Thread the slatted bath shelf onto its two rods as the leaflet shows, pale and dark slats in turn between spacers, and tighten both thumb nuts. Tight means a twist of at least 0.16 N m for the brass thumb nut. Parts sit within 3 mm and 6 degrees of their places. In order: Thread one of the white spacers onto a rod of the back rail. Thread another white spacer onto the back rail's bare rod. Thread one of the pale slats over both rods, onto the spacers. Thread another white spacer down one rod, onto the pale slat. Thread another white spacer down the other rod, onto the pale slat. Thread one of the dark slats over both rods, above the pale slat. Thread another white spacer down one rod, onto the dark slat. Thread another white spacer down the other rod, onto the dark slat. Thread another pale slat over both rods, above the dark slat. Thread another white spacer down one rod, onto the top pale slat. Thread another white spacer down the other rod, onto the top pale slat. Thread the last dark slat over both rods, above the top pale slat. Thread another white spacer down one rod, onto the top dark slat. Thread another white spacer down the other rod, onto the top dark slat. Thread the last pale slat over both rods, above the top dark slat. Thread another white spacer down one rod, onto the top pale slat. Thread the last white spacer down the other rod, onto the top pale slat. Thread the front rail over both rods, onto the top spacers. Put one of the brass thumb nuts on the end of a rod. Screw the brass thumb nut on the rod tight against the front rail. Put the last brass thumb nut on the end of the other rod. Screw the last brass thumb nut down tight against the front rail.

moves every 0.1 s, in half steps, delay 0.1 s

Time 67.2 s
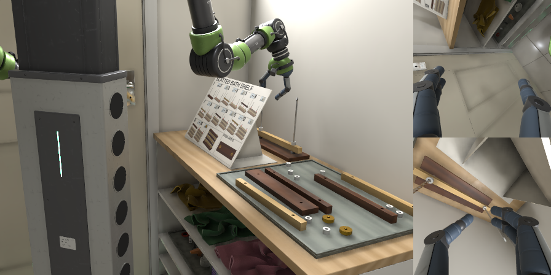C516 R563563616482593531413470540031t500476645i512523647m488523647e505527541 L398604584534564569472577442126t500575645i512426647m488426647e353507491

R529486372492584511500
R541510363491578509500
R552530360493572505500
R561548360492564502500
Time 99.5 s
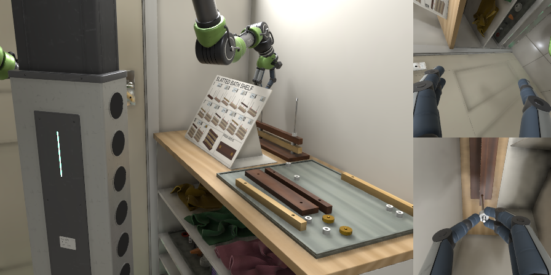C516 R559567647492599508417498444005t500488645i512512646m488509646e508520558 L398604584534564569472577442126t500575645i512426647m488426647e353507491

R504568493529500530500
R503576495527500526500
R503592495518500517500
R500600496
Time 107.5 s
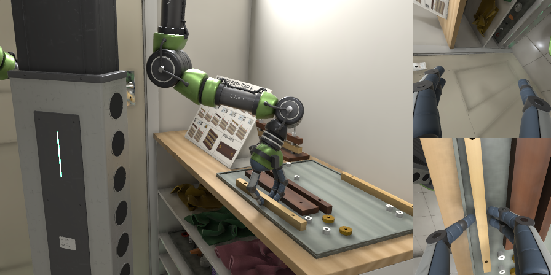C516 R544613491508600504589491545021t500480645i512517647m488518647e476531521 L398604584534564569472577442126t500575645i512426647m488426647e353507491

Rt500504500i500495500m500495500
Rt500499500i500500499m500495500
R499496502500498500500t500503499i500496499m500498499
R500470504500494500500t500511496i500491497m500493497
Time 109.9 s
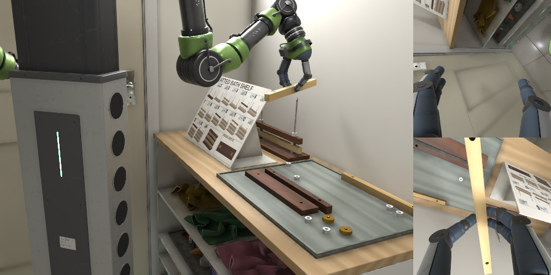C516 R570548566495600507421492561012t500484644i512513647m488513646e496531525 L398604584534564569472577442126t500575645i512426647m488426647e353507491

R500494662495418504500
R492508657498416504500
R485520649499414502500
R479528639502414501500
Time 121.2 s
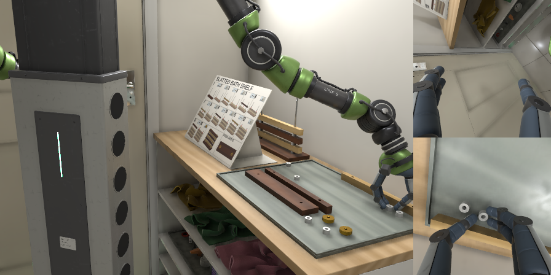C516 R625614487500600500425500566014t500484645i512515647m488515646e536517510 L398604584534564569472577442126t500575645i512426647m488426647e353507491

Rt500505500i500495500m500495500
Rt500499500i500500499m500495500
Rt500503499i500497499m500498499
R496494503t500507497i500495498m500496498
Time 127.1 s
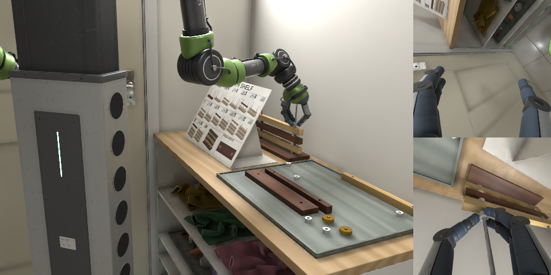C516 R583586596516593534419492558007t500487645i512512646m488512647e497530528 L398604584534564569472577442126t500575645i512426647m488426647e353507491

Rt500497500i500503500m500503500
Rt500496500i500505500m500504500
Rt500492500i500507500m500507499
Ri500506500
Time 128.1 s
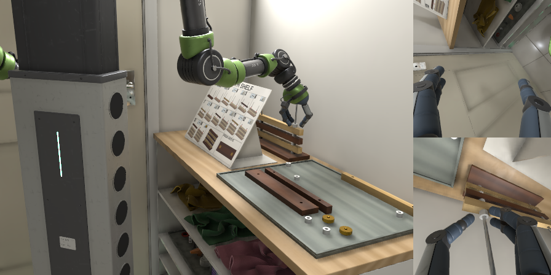C516 R583586596516593534419493558026t500478646i512520646m488521646e497531528 L398604584534564569472577442126t500575645i512426647m488426647e353507491

R481460451i500501500
R496466411496500503500t500504499i500498500m500498500
R522488380491500504500t500502500i500499500
R545510360488500505500t500503499
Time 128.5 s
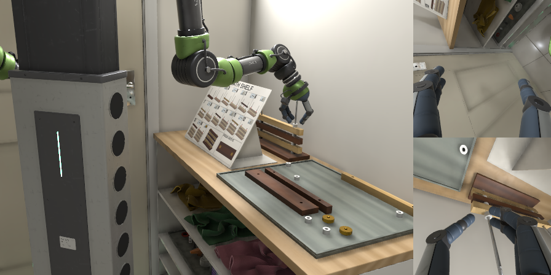C516 R582581586515593533419493558024t500479645i512520646m488520646e493531524 L398604584534564569472577442126t500575645i512426647m488426647e353507491

R557520354487500507500t500500501
R561528351485500506500
R563532352485500506500
R562532354485500506500
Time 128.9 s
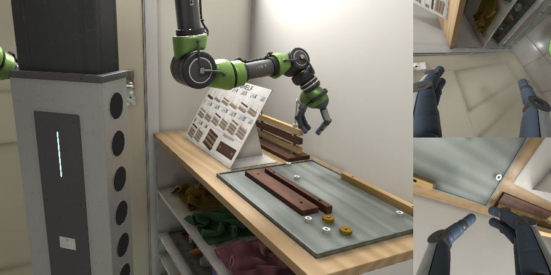C516 R591585561511596526419494558022t500480646i512519646m488519646e492531521 L398604584534564569472577442126t500575645i512426647m488426647e353507491

R562532354485502506500
R564532355486502504500
R564534355485500503500
R564532355484500505500
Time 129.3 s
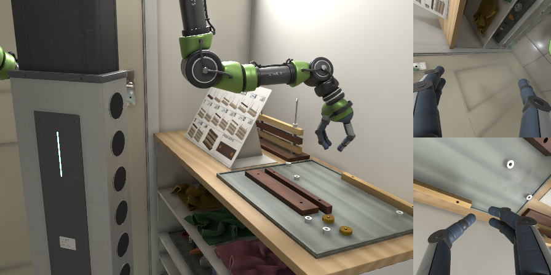C516 R602591537508598519419495559022t500480646i512519646m488519646e498531520 L398604584534564569472577442126t500575645i512426647m488426647e353507491

R562532354485500506500
R562532354485500506500
R562532354485500506500
R564532355485500503500
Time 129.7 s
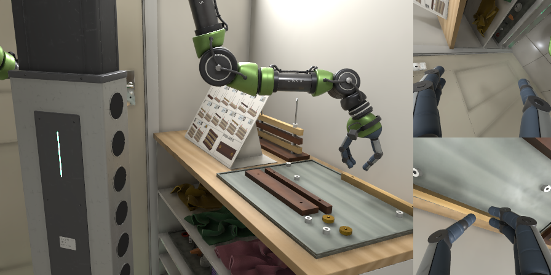C516 R613597511504599511419497558022t500480646i512519646m488519646e509529518 L398604584534564569472577442126t500575645i512426647m488426647e353507491

R562532358485500503500
R554528372486500504500
R545524392489500503500
R533516422492500502500
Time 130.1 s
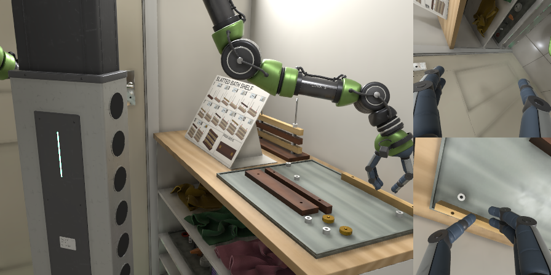C516 R623602488501600504419498559022t500480646i512519646m488519646e524523511 L398604584534564569472577442126t500575645i512426647m488426647e353507491

R522510448
R512504470496502500500
R506504481
hold
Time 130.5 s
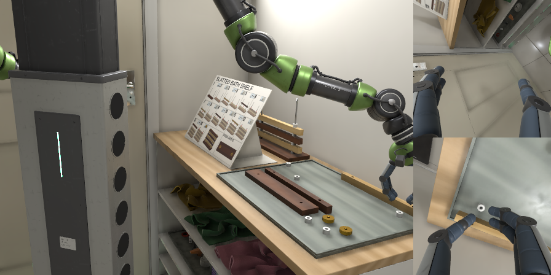C516 R627605479500600501419499559022t500480646i512519646m488519646e533519507 L398604584534564569472577442126t500575645i512426647m488426647e353507491

hold
R500498500
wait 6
R499498502
hold
hold
R498520504
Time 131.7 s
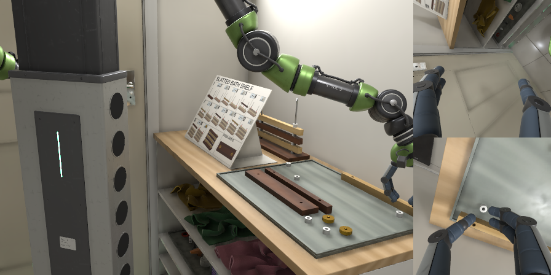C516 R627605478500600500419500559022t500480646i512519646m488519646e534518506 L398604584534564569472577442126t500575645i512426647m488426647e353507491

R499540502499498502500
R499550502
R499546502t500506499i500497500m500496500
R497530501i500496500
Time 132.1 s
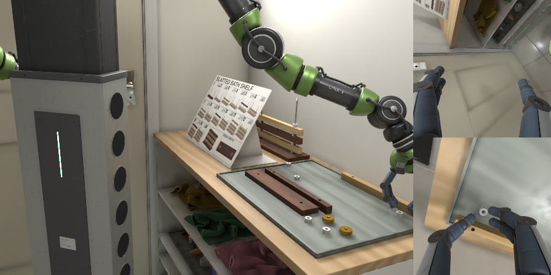C516 R627610478499600500419499559022t500480646i512519646m488519646e538515506 L398604584534564569472577442126t500575645i512426647m488426647e353507491

R497514501t500506499m500496500
Rt500505500i500496500m500496500
R497500501t500504500i500496500m500496500
Rt500504500m500495500
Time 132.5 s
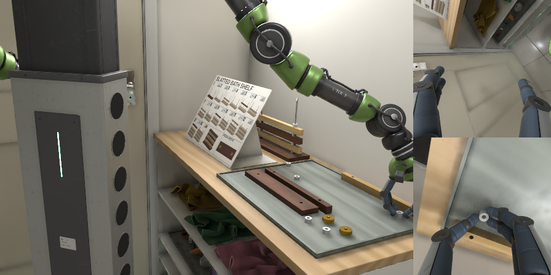C516 R627614478499600500419499559012t500487645i512516646m488515646e542513505 L398604584534564569472577442126t500575645i512426647m488426647e353507491

Rt500501500i500501500m500499500
Rt500504498i500499499m500498499
R496494503t500507497i500496498m500496498
R493472512t500508496i500493498m500494497
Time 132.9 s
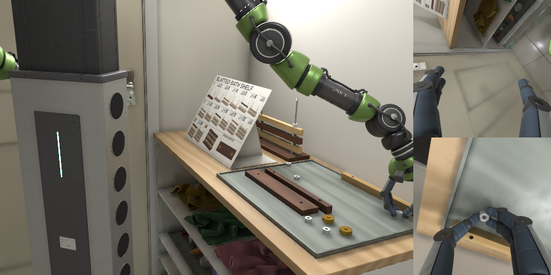C516 R627614478499600500419500559009t500488646i512515646m488514647e542512505 L398604584534564569472577442126t500575645i512426647m488426647e353507491

R484446530t500507497i500494498m500493497
R465432568499498497500i500493498m500494498
R446430603m500496499
R434434628
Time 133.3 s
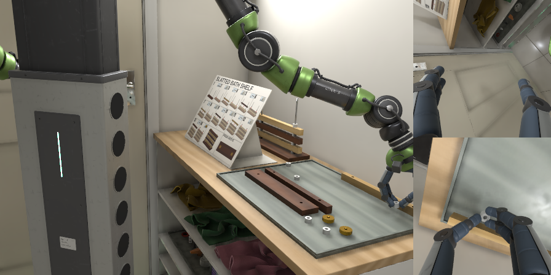C516 R625608482500600500419500558005t500490644i512514646m488511645e532519509 L398604584534564569472577442126t500575645i512426647m488426647e353507491

R431436638500498500500
R432440641499496502500
R434442642
R434442642500496500500
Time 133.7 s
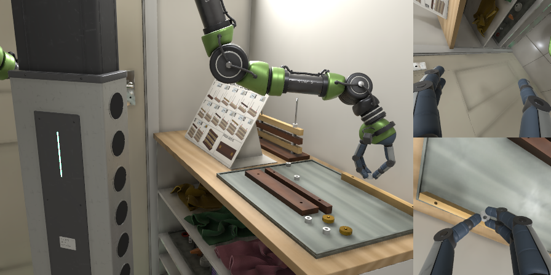C516 R614597505501600499418501557005t500490644i512514646m488511646e514527517 L398604584534564569472577442126t500575645i512426647m488426647e353507491

R434442642
R435440640502496501500
R437440641
R437438641502496501500
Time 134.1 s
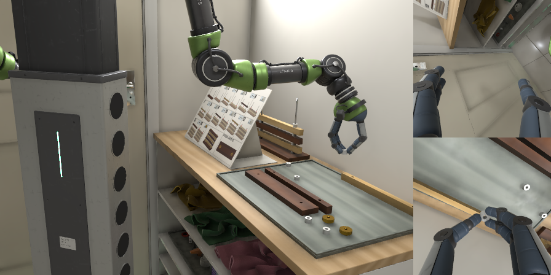C516 R604587528502600499417502555006t500490644i512514646m488511646e504530521 L398604584534564569472577442126t500575645i512426647m488426647e353507491

R437438641
R433436639
R431438638499498502500
R429440639499496502500
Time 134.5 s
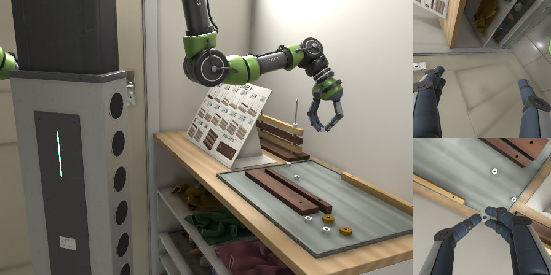C516 R593577552502600499416502554006t500490644i512514646m488512646e500530524 L398604584534564569472577442126t500575645i512426647m488426647e353507491

R428446641
R429450641502496501500
R430454644502496501500
R434458646
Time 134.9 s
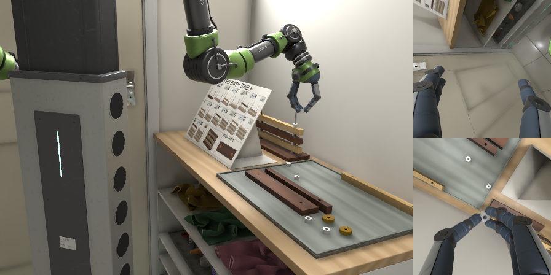C516 R581567575502600498415502552006t500490644i512514646m488512646e501530530 L398604584534564569472577442126t500575645i512426647m488426647e353507491

R435462649500496500500
R441466650500494500500
R444468652502494501500
R449470652501494503500
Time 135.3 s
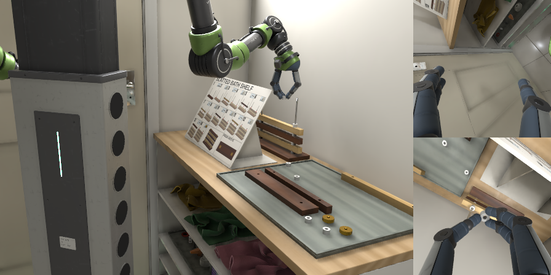C516 R570561600502600498413503550006t500490644i512514646m488512646e505526543 L398604584534564569472577442126t500575645i512426647m488426647e353507491

R452472654503494504500
R459474651503494504500
R464476645504494502500t500505498i500492497
R472482617504494502500
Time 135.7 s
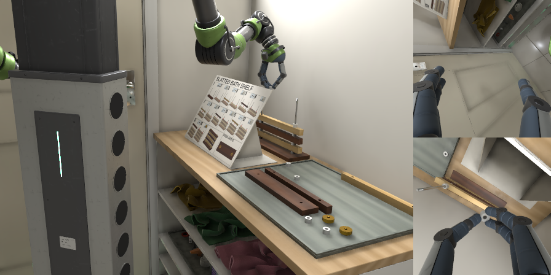C516 R563556627501600498412502547006t500490644i512514646m488512646e508518560 L398604584534564569472577442126t500575645i512426647m488426647e353507491

R480486587
R489490553
R493494533502498501500
R497496519
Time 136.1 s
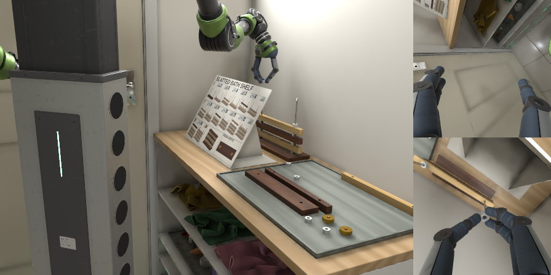C516 R559554644500600499411500545006t500490644i512513646m488512646e510510573 L398604584534564569472577442126t500575645i512426647m488426647e353507491

R497498514
R497496510
hold
hold
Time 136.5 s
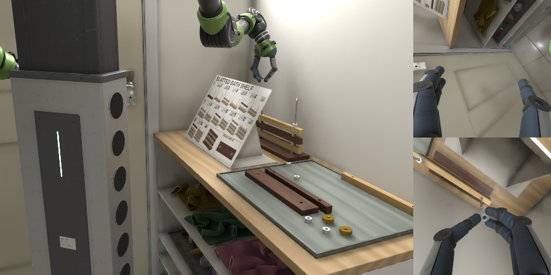C516 R558554647500600499410500544006t500490644i512513646m488512646e510508576 L398604584534564569472577442126t500575645i512426647m488426647e353507491

hold
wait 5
R500500496
hold
hold
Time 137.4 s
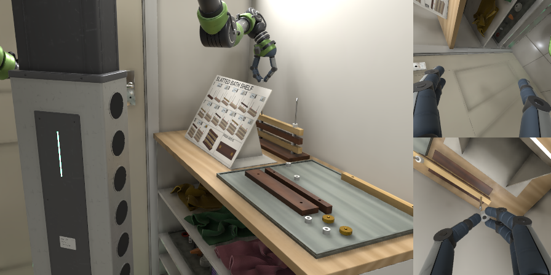C516 R558554647500600500410500544006t500490644i512513646m488512646e510508576 L398604584534564569472577442126t500575645i512426647m488426647e353507491

hold
R506512494
R510524490
R510532490
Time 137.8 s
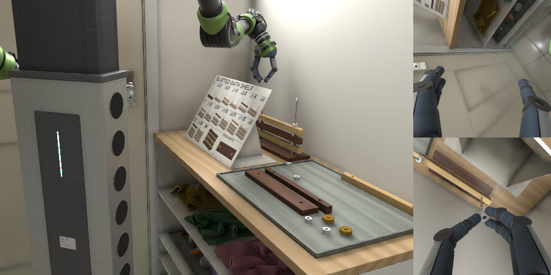C516 R559555647500600500410500544006t500490644i512513646m488512646e510508576 L398604584534564569472577442126t500575645i512426647m488426647e353507491

R507530492
R503530495504500497500t500504499m500495498
R500534496509500496500
R498542495521500495500
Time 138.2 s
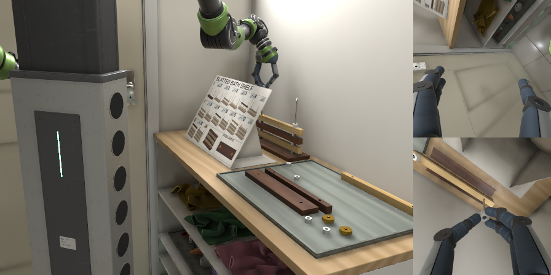C516 R560560646500600501410500544006t500489645i512513646m488511646e510509574 L398604584534564569472577442126t500575645i512426647m488426647e353507491

R498552492532500492500
R497558489540500490500t500506498
R498562487542500489500
R498572487541500488500
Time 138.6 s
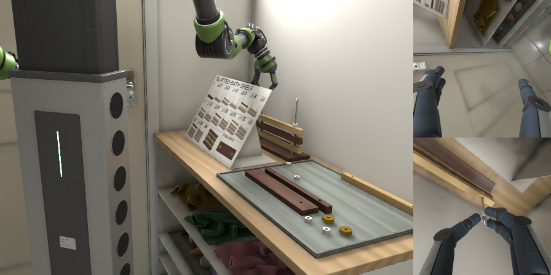C516 R560569646505598518410496544006t500489645i512513646m488511646e507516566 L398604584534564569472577442126t500575645i512426647m488426647e353507491

R497580489534500491500
R498578492523500495500
R498568495
R498546495
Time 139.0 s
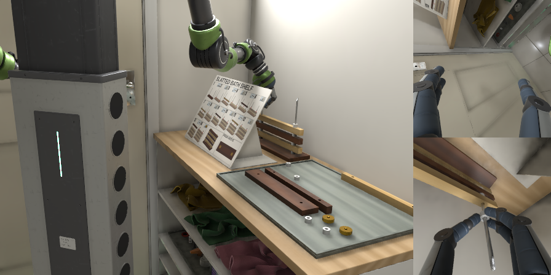C516 R560581645509593536410493543006t500489645i512513645m488512646e503522555 L398604584534564569472577442126t500575645i512426647m488426647e353507491

Rt500504498i500495498m500495498
Rt500501500i500498500m500498500
Rt500499500i500501500m500501500
Rt500498500i500502500m500502500
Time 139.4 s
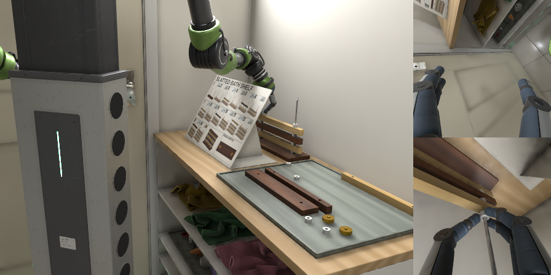C516 R560586645509593536410492543007t500489645i512513645m488513647e503523554 L398604584534564569472577442126t500575645i512426647m488426647e353507491

Rt500497500i500504500m500503499
Rt500496500i500505500m500504499
Rt500491500i500508501m500506499
Ri500504501m500506500
